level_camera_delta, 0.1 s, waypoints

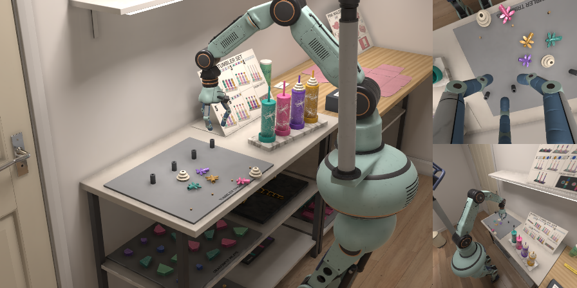R -13 875 1952, 8 99 -7, -99 7 -11, 49, tips 0 -32 147, 29 16 147, -28 16 146. Base. Camera 1057, 0 44 90, 100 0 0

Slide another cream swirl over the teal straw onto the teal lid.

R456528459502485504501i500499500m500500500 B500500500
